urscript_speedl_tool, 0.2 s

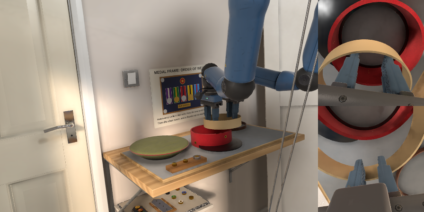R 335 259 1200, -7 100 6, -51 -9 86, 24. L 221 258 1132, -1 100 9, -51 -8 85, 38. Base. Camera 383, -1 15 99, 100 9 0

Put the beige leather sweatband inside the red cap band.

speedl(in_tool([0.168, 0.051, 0.026, 0.00, 0.00, 0.00]), a=5) # right
rq_move(190) # right
speedl(in_tool([0.163, 0.048, 0.012, 0.00, 0.00, 0.00]), a=5) # left
rq_move(152) # left
set_base([0.000, 0.000, 0.00])
